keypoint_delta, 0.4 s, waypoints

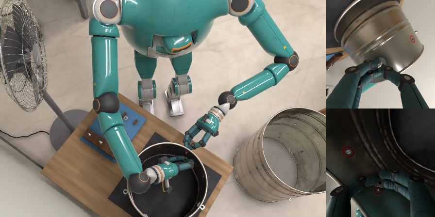R 135 1134 228, 73 55 41, -66 73 19, 6, tips 0 -14 130, 12 5 130, -12 13 131. L 142 1109 272, -64 12 -76, 56 -61 -57, 0, tips 0 3 144, 12 -9 147, -12 -4 145. Base. Camera 1253, 4 93 36, 100 -4 0

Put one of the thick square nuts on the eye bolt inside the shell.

R503501504495504500503496497t500502499i500500500m500495498 L504507496499495499487485508t500490495i500512495m500506497 B500500500
